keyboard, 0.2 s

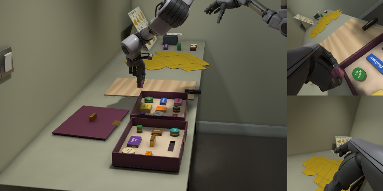R 385 342 2300, -56 82 6, -43 -36 83, 96, tips 15 -12 123, 26 105 124, 5 106 125, -16 106 122, -40 102 103. L -17 571 1795, 1 100 -1, -19 0 -98, 20, tips 15 -29 124, 22 -65 125, 5 -64 125, -12 -42 56, -28 -40 51. Base. Camera 676, 0 33 94, 100 0 0

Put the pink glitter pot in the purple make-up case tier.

L> x14 B -22 11 0.0
